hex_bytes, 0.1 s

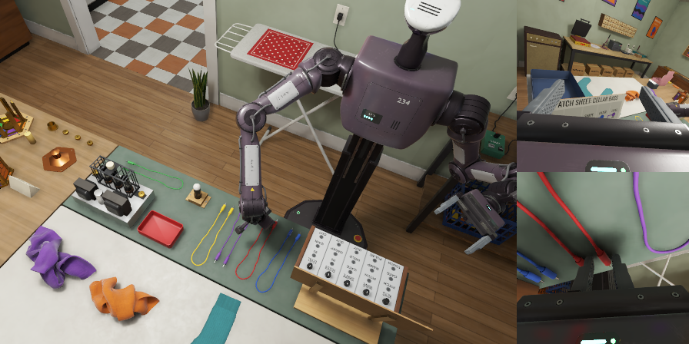R 119 1257 689, 35 88 32, -68 1 73, 26. L 563 786 421, -84 7 -54, -54 -25 81, 110. Base. Camera 1277, 5 80 59, 100 -7 0

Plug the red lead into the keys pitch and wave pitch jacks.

808800814800800800C2F800800800800800800000800800800
